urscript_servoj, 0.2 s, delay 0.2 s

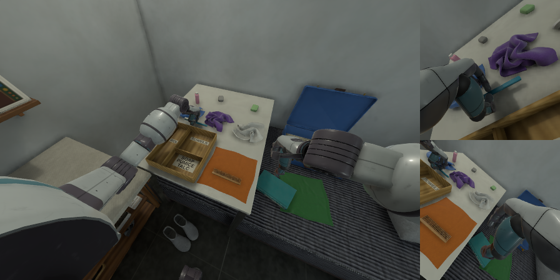R joints 96 54 -88 139 42 -81 77, 539 -101 228, 0 0 -100, 99 17 0, 60, tips 21 18 153, 30 98 154, 6 98 154. L joints 49 33 -16 79 33 -64 7, 830 407 25, 0 0 -100, -100 2 0, 0, tips 24 -42 133, 28 -70 135, 9 -56 78. Torso joints 503. Base. Head 22 49. Camera 172 29 690, 61 25 -75, 37 -93 0
servoj([1.6704, 0.9417, -1.5338, 2.4203, 0.7269, -1.4160, 1.3515]) # right
rq_move(126) # right
set_thumb([0.021, 0.018, 0.153]) # right
set_index([0.030, 0.098, 0.154]) # right
set_middle([0.006, 0.098, 0.154]) # right
servoj([0.8490, 0.5722, -0.2737, 1.3788, 0.5701, -1.1247, 0.1148]) # left
rq_move(255) # left
set_thumb([0.024, -0.042, 0.133]) # left
set_index([0.028, -0.070, 0.135]) # left
set_middle([0.009, -0.056, 0.078]) # left
set_torso([0.503])
set_base([0.000, 0.000, 0.0000])
set_head([0.3829, 0.8492])

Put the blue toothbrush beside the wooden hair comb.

servoj([1.6703, 0.9423, -1.5338, 2.4211, 0.7266, -1.4159, 1.3517]) # right
rq_move(125) # right
set_thumb([0.021, 0.017, 0.153]) # right
set_index([0.030, 0.098, 0.155]) # right
servoj([0.8582, 0.5781, -0.2713, 1.4004, 0.5739, -1.1534, 0.1234]) # left
set_thumb([0.025, -0.046, 0.131]) # left
set_index([0.028, -0.066, 0.133]) # left
